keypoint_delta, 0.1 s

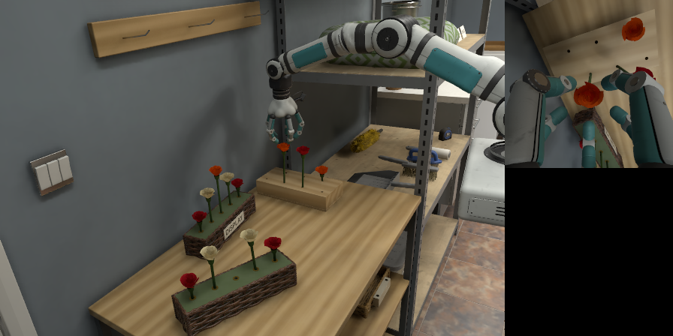R 77 496 1390, 3 99 10, -30 10 -95, 61, tips 0 -39 147, 37 -12 147, 23 31 147, -23 31 147, -37 -12 147. Base. Camera 744, -3 40 91, 100 8 0

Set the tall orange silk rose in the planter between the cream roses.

R499514501498500504495500495t500500500i500500500m500500500r500500500l500500500 B500500500
